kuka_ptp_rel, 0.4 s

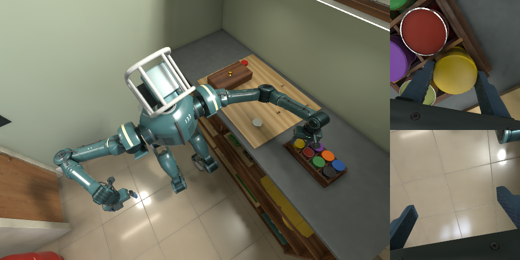R joints 95 111 -89 139 -87 96 -152, 230 -405 33, -1 -1 -100, 0 100 -1, 110. L joints 65 71 -47 77 78 -105 136, 452 528 61, 2 0 -100, -71 -70 -1, 56. Torso joints 267. Base. Camera 575 -91 947, -48 19 -86, 50 86 -10

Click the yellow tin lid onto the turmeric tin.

R: PTP_REL {A1 0.03, A2 0.41, A3 -0.02, A4 0.00, A5 0.01, A6 -0.10, A7 -0.40}
L: PTP_REL {A1 1.39, A2 -0.43, A3 0.34, A4 0.06, A5 -0.35, A6 -1.93, A7 0.30}
L: GRIP(70.8)
